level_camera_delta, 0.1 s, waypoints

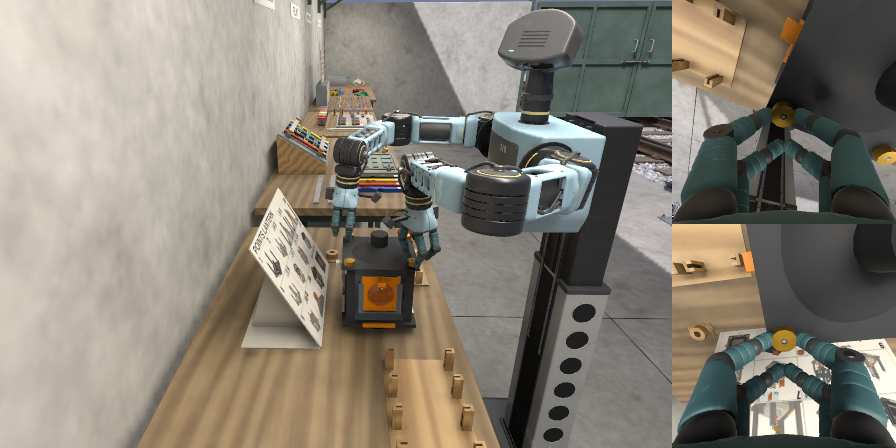R 16 480 1075, -8 100 1, -13 0 -99, 18, tips 19 -17 130, 19 18 131, -19 6 127, -19 -6 127. L 194 479 928, 8 100 3, -39 0 92, 18, tips 19 17 131, 19 -18 131, -19 -6 127, -19 6 127. Base. Camera 676, 0 39 92, 100 0 0

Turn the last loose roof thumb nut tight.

R500499499500491500507t500495500i500504500m500505500r500496500 L500500502500491500507t500505500i500495500m500495500r500504500 B500500499
